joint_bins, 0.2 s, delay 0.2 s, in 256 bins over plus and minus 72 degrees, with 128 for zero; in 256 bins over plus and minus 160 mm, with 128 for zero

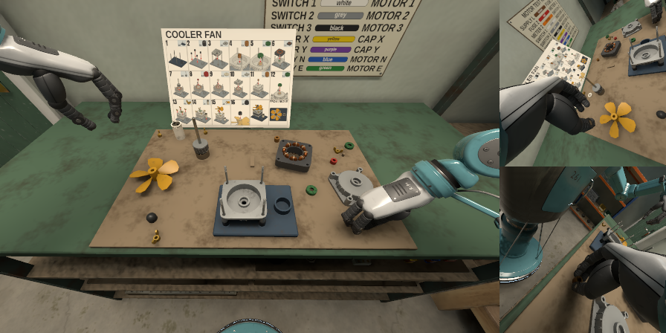R joints 128 79 -122 129 121 -56 -59, 365 -236 27, 0 4 -100, -8 100 4, 9, tips 15 33 124, 24 57 125, 6 58 125. L joints 82 59 -29 109 92 -96 0, 499 284 202, 0 0 -100, -70 71 0, 24, tips 15 -27 124, 24 -66 125, 6 -67 125. Torso joints 189. Base. Head 0 48. Camera 200 0 399, 67 0 -74, 0 -100 0

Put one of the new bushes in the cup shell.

129 128 130 128 129 126 129 0 128 128 128 128 128 128 128 128 128 128 128 128 128 128 128 128 63 128 128 128 128 128 128 128 128 128 128 128 128 128 128 128
